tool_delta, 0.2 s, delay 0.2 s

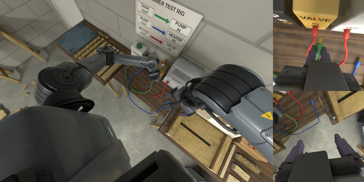R 192 449 79, 0 100 0, 52 0 -85, 94. L 172 756 368, 25 93 26, 72 0 -70, 19. Base. Camera 870, 0 95 31, 100 0 0

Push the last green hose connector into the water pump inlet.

R500500500 L504406510503500493481 B500500500
